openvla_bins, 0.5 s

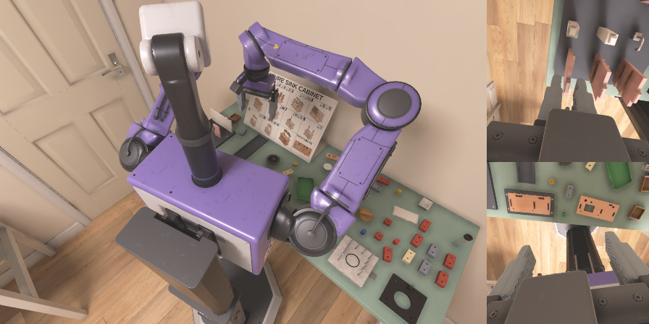R 43 -161 748, 5 63 78, 89 33 -32, 94. L -291 -180 1152, 5 63 78, 72 52 -47, 18. Base. Camera 865, -5 -63 -78

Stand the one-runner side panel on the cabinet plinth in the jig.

128 128 128 128 128 128 255 129 136 138 128 128 128 50 128 128 128
